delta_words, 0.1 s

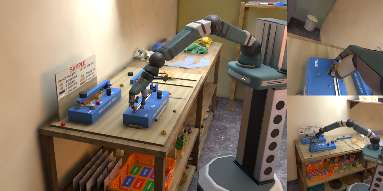R -22 603 1364, 0 100 0, -85 0 -53, 11, tips 18 29 124, 15 67 125, 6 43 74. Base. Camera 701, 0 37 93, 100 -1 0

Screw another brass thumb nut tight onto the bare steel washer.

R left 4 away 7 tipaway 0 open 2t498498500i500500500m500500500 B500500500
